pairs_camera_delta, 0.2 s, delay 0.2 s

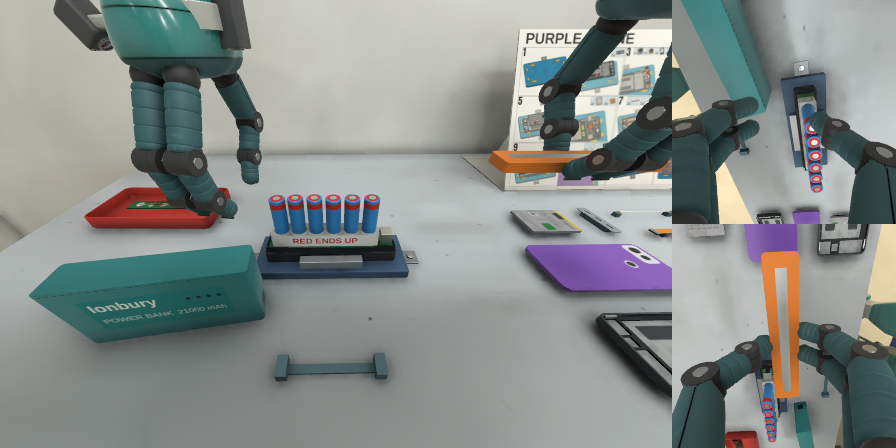R 203 -60 190, -1 80 60, 2 60 -80, 18, tips 0 -18 145, 12 18 146, -12 18 146. L -99 -38 214, 1 80 60, 19 -59 79, 45, tips 0 32 145, 12 -30 147, -12 -30 147. Base. Head 0 38. Camera 237, 0 -79 -62

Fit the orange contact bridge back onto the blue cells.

R: position x=-92 y=-4 z=+16 rotation rx=-0.8 ry=-0.2 rz=+0.4 grip=-15 thumb thumb_x=+0 thumb_y=+32 thumb_z=-18 index index_x=+0 index_y=-22 index_z=-9 middle middle_x=+0 middle_y=-24 middle_z=-10 | L: position x=-47 y=+34 z=-27 rotation rx=-1.2 ry=-11.8 rz=-9.3 grip=+4 thumb thumb_x=+0 thumb_y=+2 thumb_z=+0 index index_x=+0 index_y=-2 index_z=+0 middle middle_x=+0 middle_y=-2 middle_z=+0 | base forward=+0 left=+0 turn_left=+0.0
